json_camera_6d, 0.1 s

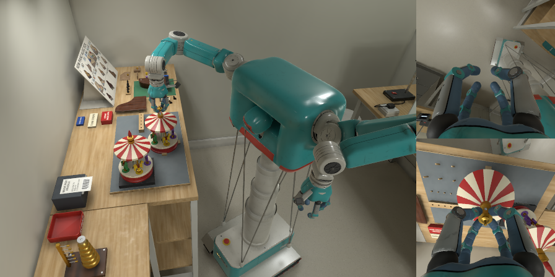R -217 -134 1352, -2 76 65, -47 57 -68, 19, tips 0 -17 123, 16 0 123, 0 16 123, -17 0 123. L 308 212 922, -2 75 66, -100 -5 3, 30, tips 0 22 123, 22 0 123, 0 -21 123, -22 0 123. Base. Camera 1010, 2 -76 -65
{"right": {"position": [-0.217, -0.134, 1.352], "rotation": [0.884, 0.317, -0.343, -0.466, 0.568, -0.678], "gripper": 0.019, "thumb": [0.000, -0.017, 0.123], "index": [0.016, 0.000, 0.123], "middle": [0.000, 0.016, 0.123], "ring": [-0.017, 0.000, 0.123]}, "left": {"position": [0.308, 0.212, 0.922], "rotation": [-0.058, 0.656, -0.753, -0.998, -0.053, 0.030], "gripper": 0.030, "thumb": [0.000, 0.022, 0.123], "index": [0.022, 0.000, 0.123], "middle": [0.000, -0.021, 0.123], "ring": [-0.022, 0.000, 0.123]}, "base": [0.000, 0.000, 0.000]}

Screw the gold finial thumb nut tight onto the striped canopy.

{"right": {"position": [-0.217, -0.133, 1.352], "rotation": [0.884, 0.313, -0.346, -0.466, 0.563, -0.683], "gripper": 0.004, "thumb": [0.000, -0.009, 0.119], "index": [0.004, 0.000, 0.117], "middle": [0.000, 0.003, 0.118], "ring": [-0.006, 0.000, 0.117]}, "left": {"position": [0.308, 0.212, 0.922], "rotation": [-0.058, 0.656, -0.753, -0.998, -0.053, 0.030], "gripper": 0.030, "thumb": [0.000, 0.022, 0.123], "index": [0.021, 0.000, 0.123], "middle": [0.000, -0.021, 0.123], "ring": [-0.021, 0.000, 0.123]}, "base": [0.000, 0.000, 0.000]}
